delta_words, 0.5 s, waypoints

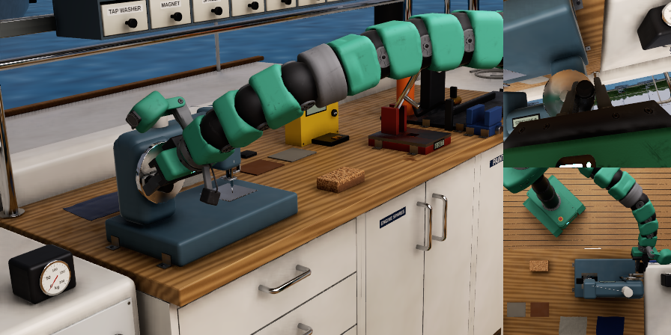R -191 421 1312, -61 60 53, -66 -1 -75, 26. Camera 1471, -1 29 96, 100 5 0

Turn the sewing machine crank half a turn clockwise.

R right 6 up 7 near 5 tipaway 1 open 44
